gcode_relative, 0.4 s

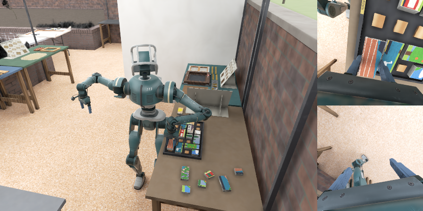R 198 -476 1044, -1 1 -100, -50 -87 0, 110. L 288 269 877, 1 0 -100, -1 100 0, 49. Base. Camera 1584 477 1983, -84 -20 -50, -22 97 -1

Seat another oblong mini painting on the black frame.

T2 G91 G1 X-1.5 Y-0.6 Z-3.9 A0.0 B0.0 C0.0 S40.9
